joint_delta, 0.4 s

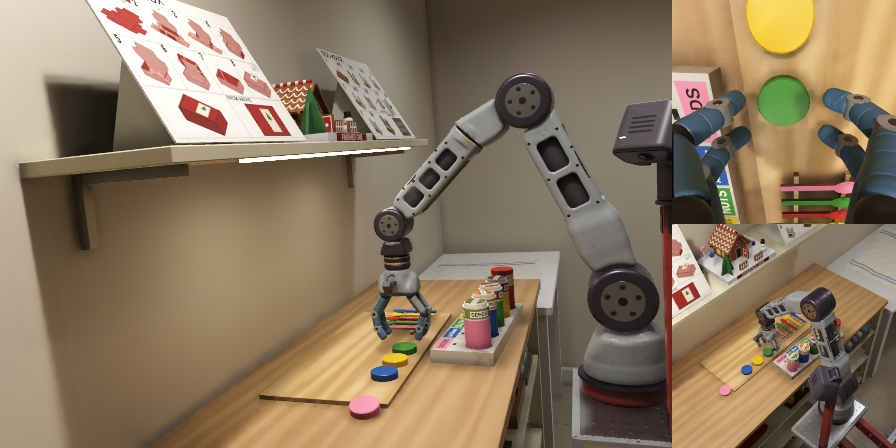R joints 2 17 118 0 46 -1, 765 -13 57, 0 0 -100, 100 -1 0, 65, tips 18 -40 146, 18 41 146, -18 40 146, -18 -41 147. Torso joints 329. Base. Camera 376 1289 467, 37 -92 -11, -93 -37 -9

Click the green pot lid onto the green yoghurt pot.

R503523516507462492485t500509500i500492500m500492500r500508500
